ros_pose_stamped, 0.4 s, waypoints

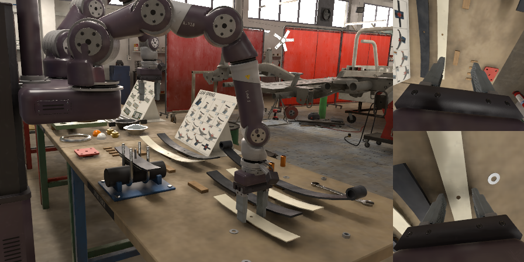R 410 -388 23, 1 0 -100, -100 0 -1, 57. L 417 297 265, 0 0 -100, -100 1 0, 58. Base. Camera -170 -1039 425, 51 83 -20, 85 -52 2
right_pose: {position: {x: 0.4101, y: -0.3880, z: 0.0228}, orientation: {x: -0.707, y: 0.707, z: -0.003, w: 0.002}}
right_gripper: {position: 0.0569}
left_pose: {position: {x: 0.4173, y: 0.2969, z: 0.2654}, orientation: {x: 0.705, y: -0.709, z: 0.000, w: 0.003}}
left_gripper: {position: 0.0579}
base: {forward: 0.0000, left: 0.0000, turn_left: 0.000}

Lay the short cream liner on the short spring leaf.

right_pose: {position: {x: 0.4102, y: -0.3884, z: 0.0229}, orientation: {x: -0.707, y: 0.707, z: 0.000, w: 0.004}}
right_gripper: {position: 0.0169}
left_pose: {position: {x: 0.4172, y: 0.2970, z: 0.2654}, orientation: {x: 0.702, y: -0.713, z: -0.002, w: -0.002}}
base: {forward: -0.0005, left: 0.0003, turn_left: 0.000}
